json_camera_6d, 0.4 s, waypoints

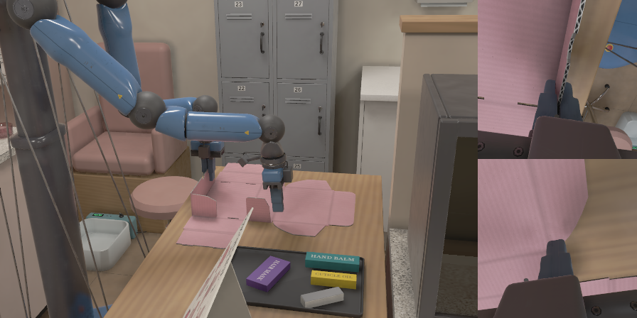R 107 130 1461, 11 93 35, -24 37 -90, 0. L -93 53 1689, 3 93 37, -97 -6 23, 7. Base. Camera 730, -3 -93 -38
{"right": {"position": [0.107, 0.130, 1.461], "rotation": [0.963, -0.016, -0.270, -0.245, 0.370, -0.896], "gripper": 0.000}, "left": {"position": [-0.093, 0.053, 1.689], "rotation": [-0.234, 0.371, -0.899, -0.972, -0.060, 0.228], "gripper": 0.007}, "base": [0.000, 0.000, 0.000]}

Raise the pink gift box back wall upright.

{"right": {"position": [0.086, 0.115, 1.463], "rotation": [0.961, -0.061, -0.271, -0.229, 0.376, -0.898], "gripper": 0.000}, "left": {"position": [-0.094, 0.062, 1.692], "rotation": [-0.240, 0.373, -0.896, -0.970, -0.069, 0.231], "gripper": 0.000}, "base": [0.000, 0.000, 0.000]}
